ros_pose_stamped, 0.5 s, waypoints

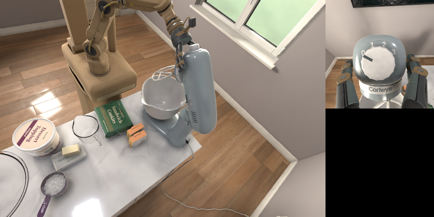R 493 187 1345, 91 2 -41, 2 -100 0, 106, tips 0 -64 122, 10 62 123, -10 63 123. Camera 753 -235 1707, -36 46 -81, 59 78 19
pose: {position: {x: 0.4934, y: 0.1873, z: 1.3448}, orientation: {x: -0.841, y: -0.010, z: -0.541, w: 0.004}}
gripper: {position: 0.1059}
thumb: {thumb_x: 0.0000, thumb_y: -0.0637, thumb_z: 0.1220}
index: {index_x: 0.0097, index_y: 0.0624, index_z: 0.1226}
middle: {middle_x: -0.0097, middle_y: 0.0628, middle_z: 0.1231}

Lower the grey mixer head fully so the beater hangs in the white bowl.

pose: {position: {x: 0.4933, y: 0.1872, z: 1.3450}, orientation: {x: -0.840, y: -0.011, z: -0.542, w: 0.005}}
gripper: {position: 0.0934}
thumb: {thumb_x: 0.0000, thumb_y: -0.0547, thumb_z: 0.1223}
index: {index_x: 0.0097, index_y: 0.0502, index_z: 0.1229}
middle: {middle_x: -0.0097, middle_y: 0.0535, middle_z: 0.1234}
